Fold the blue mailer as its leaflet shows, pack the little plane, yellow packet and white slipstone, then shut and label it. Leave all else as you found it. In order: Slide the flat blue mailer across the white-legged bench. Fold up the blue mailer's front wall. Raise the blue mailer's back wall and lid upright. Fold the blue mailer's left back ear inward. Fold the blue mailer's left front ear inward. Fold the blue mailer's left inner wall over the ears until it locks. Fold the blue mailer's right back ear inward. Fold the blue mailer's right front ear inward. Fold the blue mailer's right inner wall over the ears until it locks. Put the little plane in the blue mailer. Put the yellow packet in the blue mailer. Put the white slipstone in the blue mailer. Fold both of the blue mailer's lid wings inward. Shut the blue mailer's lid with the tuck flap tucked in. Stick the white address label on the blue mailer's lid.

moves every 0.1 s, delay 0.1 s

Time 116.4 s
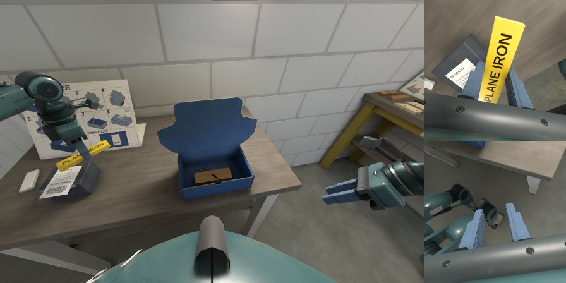C543 R576597298451585517567525570033e633531221 L397593332494600493577500436033e373544270 E500543

B483489550
B487492539
B491495527
B495497514
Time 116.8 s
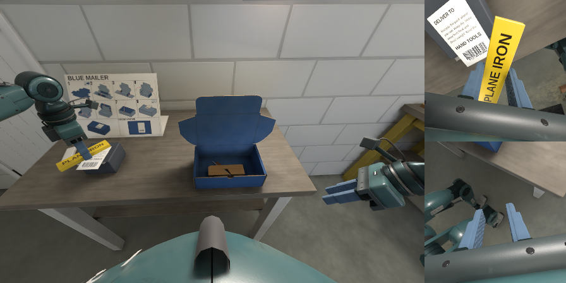C543 R576597298451585517567525570033e634531223 L397593332494600493577500436033e373544268 E500543

hold
hold
hold
hold
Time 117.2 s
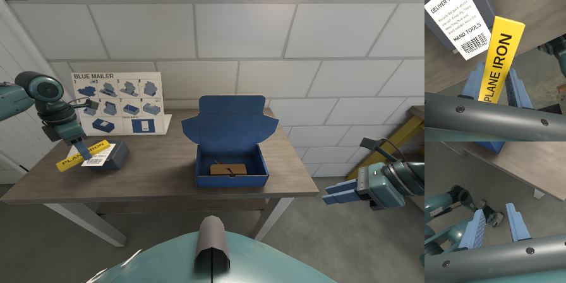C543 R576597298450585517567525570033e634531223 L397593331494600493577500436033e372543266 E500543

hold
hold
L526502500500505500500
L551504501500510500500
L564506502500513500500
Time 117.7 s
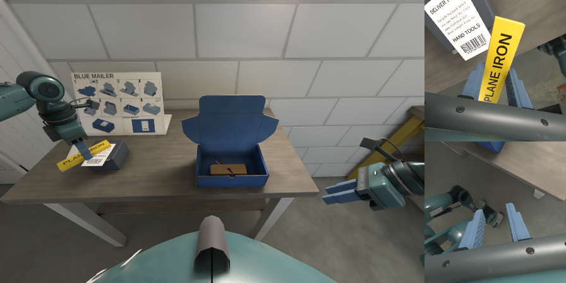C543 R576597298451585517567525570033e634531223 L400593332495600493575500434033e373544267 E500543

L563506502500513500500
L562506502500513500500e523503534
L562506504500513499500e527503535
L562506505500513499500e533503537
